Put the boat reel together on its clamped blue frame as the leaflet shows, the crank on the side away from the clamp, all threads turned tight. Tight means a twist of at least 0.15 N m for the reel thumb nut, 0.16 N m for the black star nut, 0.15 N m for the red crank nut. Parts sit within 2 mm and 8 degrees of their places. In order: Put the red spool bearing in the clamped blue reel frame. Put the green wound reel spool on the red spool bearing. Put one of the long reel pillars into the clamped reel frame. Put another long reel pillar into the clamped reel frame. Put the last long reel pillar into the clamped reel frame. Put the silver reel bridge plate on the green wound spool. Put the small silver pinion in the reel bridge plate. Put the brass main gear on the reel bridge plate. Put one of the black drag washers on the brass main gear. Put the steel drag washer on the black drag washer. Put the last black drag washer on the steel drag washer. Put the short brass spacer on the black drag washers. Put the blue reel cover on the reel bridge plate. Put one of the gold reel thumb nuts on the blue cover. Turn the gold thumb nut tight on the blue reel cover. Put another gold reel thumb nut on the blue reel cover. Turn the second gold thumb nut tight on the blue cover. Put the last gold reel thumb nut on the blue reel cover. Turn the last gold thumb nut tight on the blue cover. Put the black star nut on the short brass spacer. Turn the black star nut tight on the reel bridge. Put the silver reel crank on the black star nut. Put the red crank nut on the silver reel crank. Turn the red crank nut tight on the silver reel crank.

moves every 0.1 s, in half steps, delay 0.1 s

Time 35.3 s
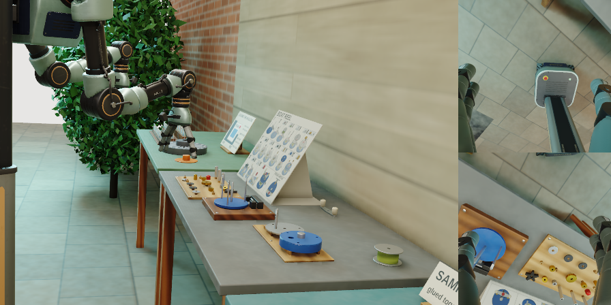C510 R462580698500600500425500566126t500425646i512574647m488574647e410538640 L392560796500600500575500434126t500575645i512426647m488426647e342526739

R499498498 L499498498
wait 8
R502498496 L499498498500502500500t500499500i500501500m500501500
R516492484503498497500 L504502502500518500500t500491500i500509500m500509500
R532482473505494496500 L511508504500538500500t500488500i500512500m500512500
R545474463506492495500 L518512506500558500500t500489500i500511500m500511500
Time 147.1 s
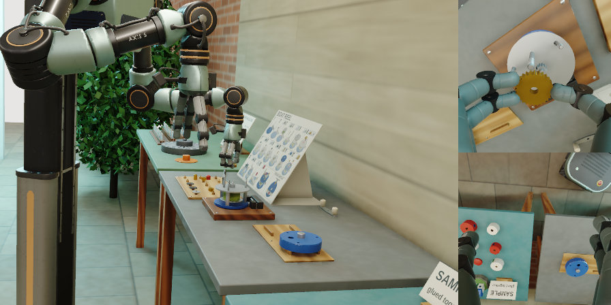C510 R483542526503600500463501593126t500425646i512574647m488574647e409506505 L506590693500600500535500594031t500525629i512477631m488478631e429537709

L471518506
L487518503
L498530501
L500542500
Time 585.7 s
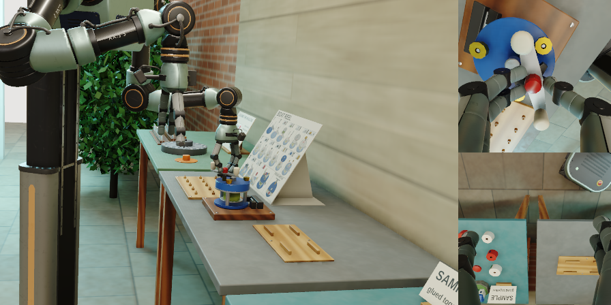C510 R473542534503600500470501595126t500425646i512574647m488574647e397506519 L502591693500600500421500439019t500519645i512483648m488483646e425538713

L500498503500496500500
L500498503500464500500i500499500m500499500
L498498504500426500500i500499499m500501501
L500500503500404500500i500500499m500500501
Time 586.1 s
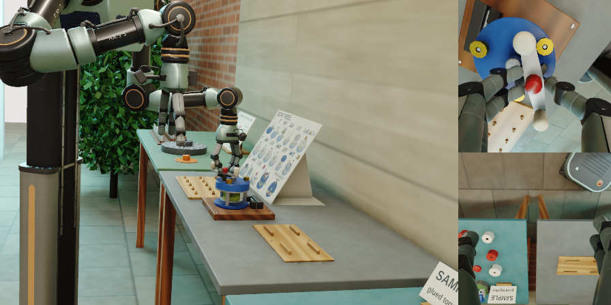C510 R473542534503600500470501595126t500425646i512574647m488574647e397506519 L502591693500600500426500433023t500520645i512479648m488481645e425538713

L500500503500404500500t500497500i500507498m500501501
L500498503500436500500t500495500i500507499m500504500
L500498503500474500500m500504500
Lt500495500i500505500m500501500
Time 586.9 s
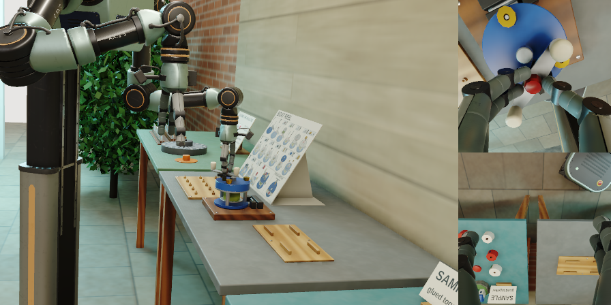C510 R473542534503600500470501595126t500425646i512574647m488574647e397506519 L502591693500600500480500402016t500517646i512488647m488480647e425538713

Lt500491497i500505497m500506498
Lt500487495i500507496m500509497
L497498500500502500500t500487495i500508496m500510497
L497498500500514500500t500486494i500508497m500512496
L498498501500528500500t500485493i500509496m500510497
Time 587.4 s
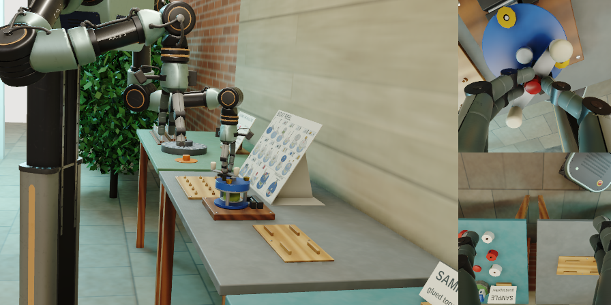C510 R473542534503600500470501595126t500425646i512574647m488574647e397506519 L502591693500600500479500402010t500514645i512492645m488483645e425538713

L498498504500538500500i500509496
L498498504499540498500i500509496m500511497
L497498503499540498500t500483492i500510496m500512496
L497498503500540500500t500481491m500515495
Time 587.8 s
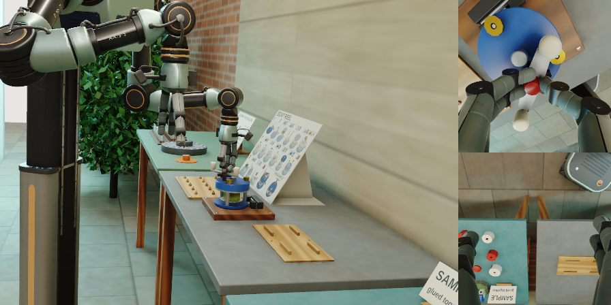C510 R473542534503600500470501595126t500425646i512574647m488574647e397506518 L502591692500600500457500410007t500513645i512496644m488483645e425538713

L495498504500542500500t500479489m500517493
L497496505500540500500i500501500m500518493
L498496507500540500500m500519492
L498496507500538500500i500499501
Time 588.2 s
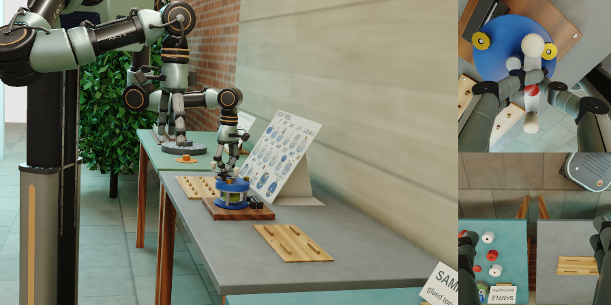C510 R473542534503600500470501595126t500425646i512574647m488574647e397506518 L502591692500600500433500426002t500512644i512502642m488483646e425538712

L498496507500528500500
hold
hold
Lt500484492m500516494
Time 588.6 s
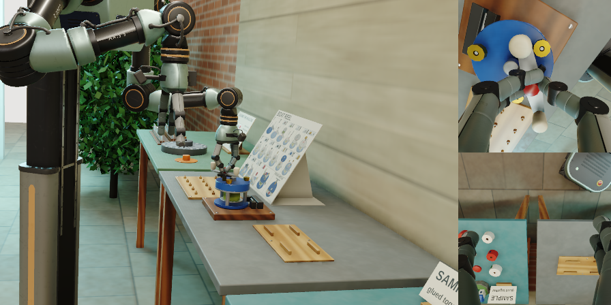C510 R473542534503600500470501595126t500425646i512574647m488574647e397506518 L502591692500600500421500439002t500512644i512501642m488483646e425538712

Lt500494497m500506498
Lt500501500i500499500m500499500
Lt500502500i500498500m500498500
Lt500503500i500496500m500497500
Lt500503500i500494501m500496500
Lt500505500i500482504m500495500
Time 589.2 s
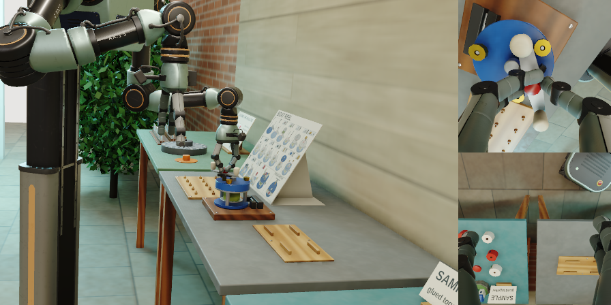C510 R473542534503600500470501595126t500425646i512574647m488574647e397506518 L502591692500600500420500440008t500516645i512501641m488480646e425538712

Lt500506500i500477505m500498500
Lt500504500i500473506m500501500
Li500483503m500503500
Li500497501
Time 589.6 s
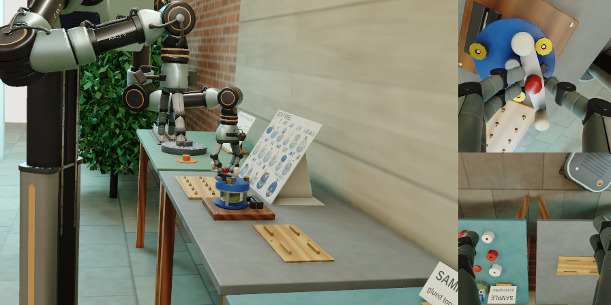C510 R473542534503600500470501595126t500425646i512574647m488574647e397506519 L502591693500600500420500440026t500521645i512478646m488478646e425538713

Li500504500
hold
hold
hold
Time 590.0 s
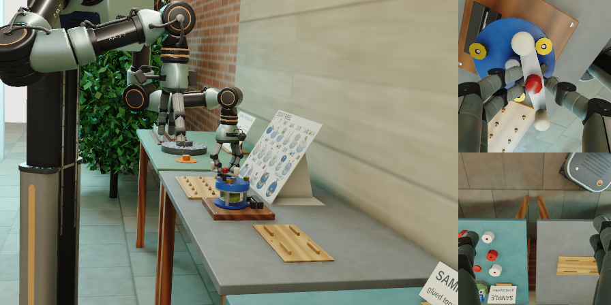C510 R473542534503600500470501595126t500425646i512574647m488574647e397506519 L502591692500600500420500440024t500521645i512479646m488480646e425538713

hold
L498500504500452500500t500499500i500501500
L498500504500404500500t500495499i500504499m500503499
L500500503500382500500t500499500i500501500m500501500
L500498503500388500500t500495499i500505499m500505499
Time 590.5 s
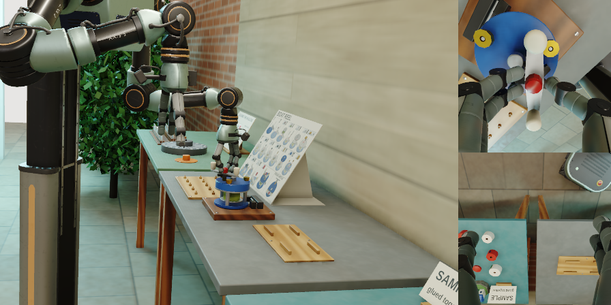C510 R473542534503600500470501595126t500425646i512574647m488574647e397506519 L502591693500600500443500418023t500520645i512480646m488480646e425538713

L500498503500426500500t500497501i500503501m500503501
L498498501500470500500i500504501m500499501
Lt500503501i500503501m500497501
L498500501i500505500
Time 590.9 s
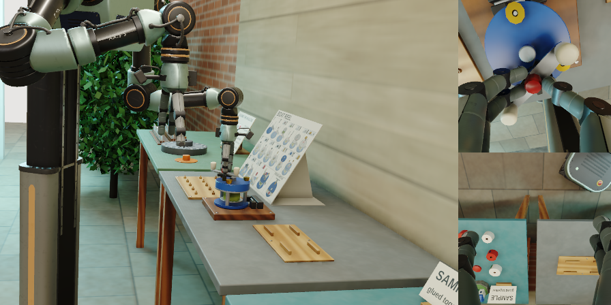C510 R473542534503600500470501595126t500425646i512574647m488574647e397506519 L502591693500600500494500400016t500517645i512484647m488483646e426538713

Lt500503500i500506500m500498500
Li500506500
Li500506500
Lt500491497i500506497m500506498
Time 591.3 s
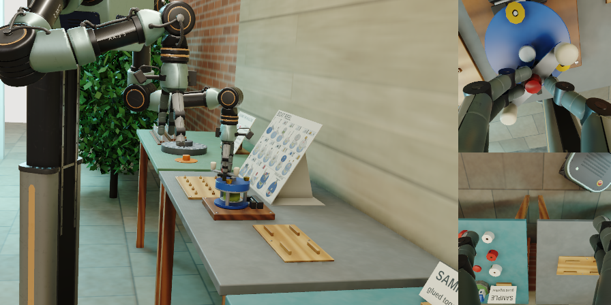C510 R473542534503600500470501595126t500425646i512574647m488574647e397506519 L502591693500600500494500400018t500520646i512489647m488481646e426538713

Lt500483493i500512494m500512496
Lt500477489i500516490m500518493
Lt500486494i500512494m500510497
L497498500500502500500t500487495
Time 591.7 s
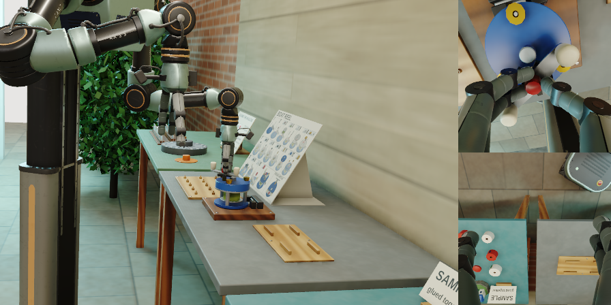C510 R473542534503600500470501595126t500425646i512574647m488574647e397506519 L502591693500600500494500400009t500515644i512491646m488485645e426538713

L497498500500516500500
L498498501500530500500t500486495i500514494m500511497
L498498501499540498500t500484493i500516493m500513496
L497498500500540500500t500482492i500517492m500514495
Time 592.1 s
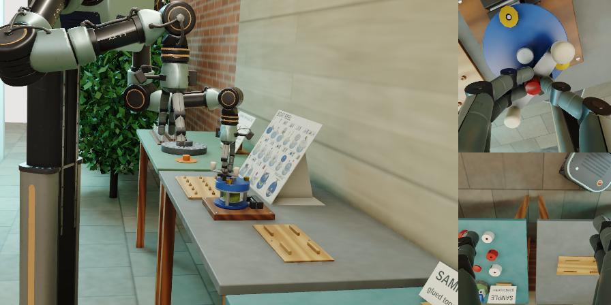C510 R473542534503600500470501595126t500425646i512574647m488574647e397506518 L502591693500600500480500402009t500515644i512491646m488485646e426538713

L497498500500542500500t500481490i500518491m500515494
L496498501498542501500
L496498501498542501500i500519490
L496498501500540500500
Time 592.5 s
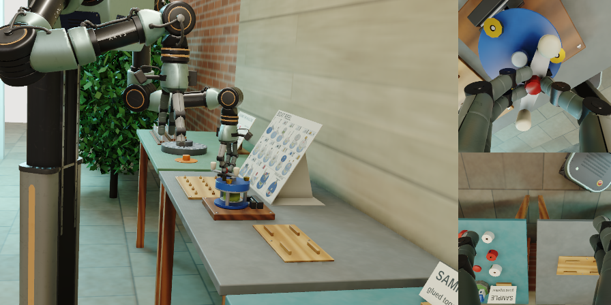C510 R473542534503600500470501595126t500425646i512574647m488574647e397506519 L502591693500600500453500412010t500515644i512489647m488486646e425538713

L497498500500540500500
L497498500497538500500i500522489m500513494
L499498498497526500500
L500498500
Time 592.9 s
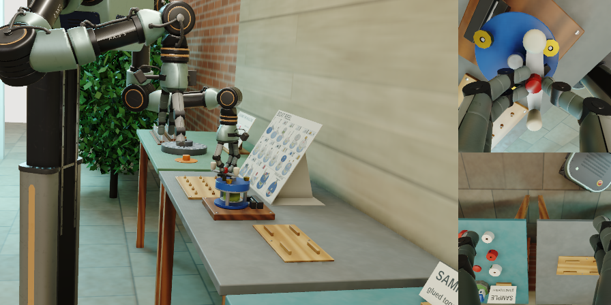C510 R473542534503600500470501595126t500425646i512574647m488574647e397506519 L502591693500600501432501427011t500515644i512487647m488487645e425538712

L500498500498504501500i500524488m500511495
hold
Lt500484493i500519492m500508497
Lt500495498i500507498m500503499
Lt500501500i500499500m500499500
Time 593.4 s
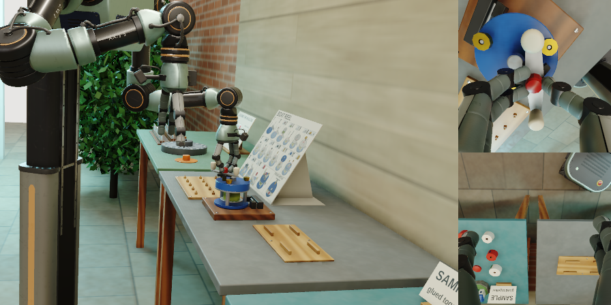C510 R473542534503600500470501595126t500425646i512574647m488574647e397506519 L502591693500600501430500428012t500516645i512487648m488487645e425538713

Lt500502500i500498500m500498500
Lt500503500i500496500m500498500
Lt500504500i500495500m500497500
hold
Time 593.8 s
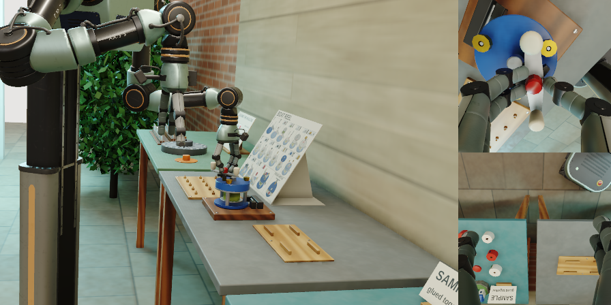C510 R473542534503600500470501595126t500425646i512574647m488574647e397506519 L502591693500600500430500429017t500518645i512485648m488484646e425538713

Lt500501500
Li500495499m500498500
Lt500501500i500496499
Lt500504500i500495499m500495500
L498498501500506500500t500504501m500496501
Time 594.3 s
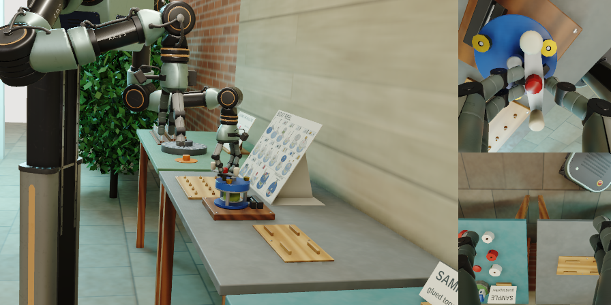C510 R473542534503600500470501595126t500425646i512574647m488574647e397506519 L502591693500600500429500429023t500520645i512480647m488481646e425538713

L498498501500514500500t500505501i500496500m500495501
L498498501500518500500t500504500i500496500m500495500
L497498503500518500500t500504500i500496500
L497498503500518500500t500505500i500496500m500495500
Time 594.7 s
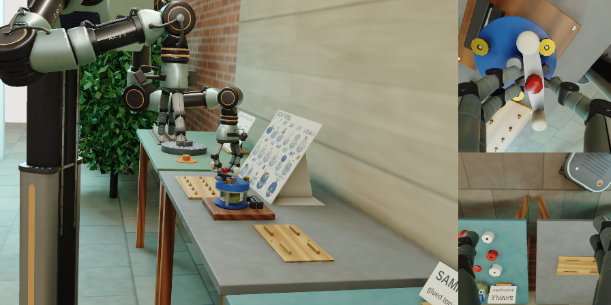C510 R473542534503600500470501595126t500425646i512574647m488574647e397506519 L502591693500600500424500435033t500526646i512475647m488476647e425538713

L497498503500518500500i500496500m500496500
L500498503500518500500t500505500i500495500m500495500
L500498503500518500500m500496500
L498498501500518500500t500505500i500495500m500495500
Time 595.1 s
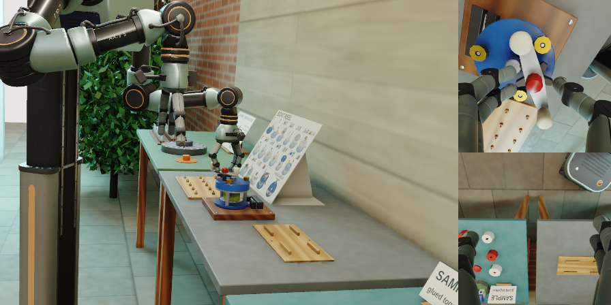C510 R473542534503600500470501595126t500425646i512574647m488574647e397506519 L502591693500600500416500445042t500530645i512471647m488471646e425538713

L497498503500518500500m500496500
L497498503499518498500t500505500i500495500m500494500
L498498504499518498500m500496500
L498498501500518500500t500506500i500494500m500494500
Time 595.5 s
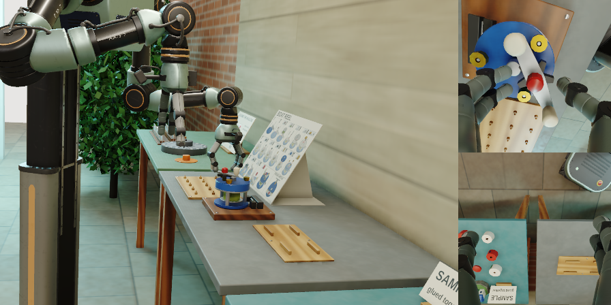C510 R473542534503600500470501595126t500425646i512574647m488574647e397506519 L502591693500600500410500457052t500535645i512466647m488466646e425538713

L498498501500518500500t500504500i500496500m500496500
L498498501500518500500t500506500i500494500m500494500
L498498504500518500500t500504500i500496500m500496500
L497498503500518500500t500506500i500494500m500494500
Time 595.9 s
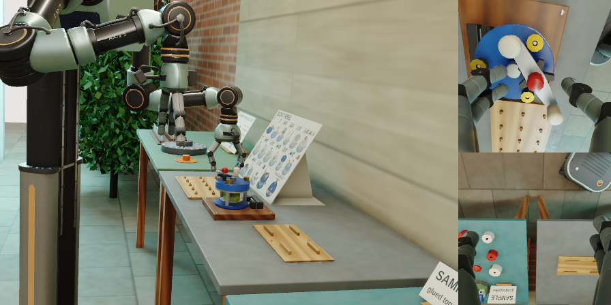C510 R473542534503600500470501595126t500425646i512574647m488574647e397506519 L502590693500600500405500468063t500541645i512461647m488461646e425538714

L497498503500518500500t500503500i500496500m500496500
L498498501500518500500t500506500i500494500m500494500
L500498503500518500500t500504500i500496500m500496500
L500498503500516500500t500506500i500494500m500494500
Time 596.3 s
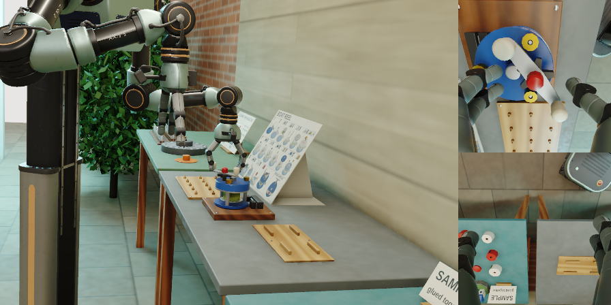C510 R473542534503600500470501595126t500425646i512574647m488574647e397506519 L502590693500600500402500481074t500546645i512455647m488455646e425538714

L497498503500518500500m500496500
L497498503500524500500
L497498503500532500500
L498498501500534500500
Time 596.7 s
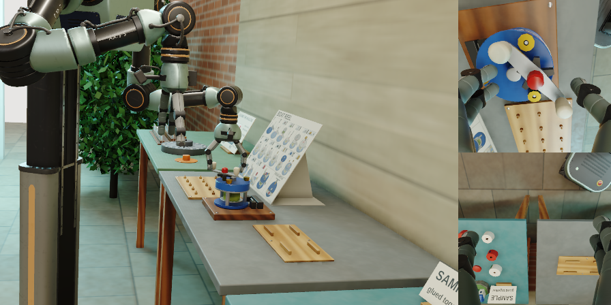C510 R473542534503600500470501595126t500425646i512574647m488574647e397506519 L502590693500600500400500495084t500551646i512450647m488450646e425538714

L498498501500534500500
L498500501500532500500
L498500501500530500500
L498500501498530501500
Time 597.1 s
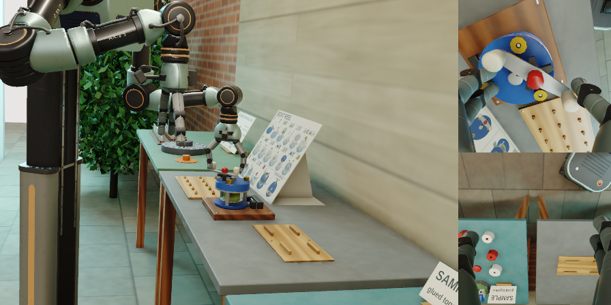C510 R473542534503600500470501595126t500425646i512574647m488574647e397506519 L502590694500600501402500520085t500552646i512449647m488450646e425538714

L497498500498532501500i500502500
L496498498500532500500i500503500
L496498498500534500500i500504500
L496498498500536500500
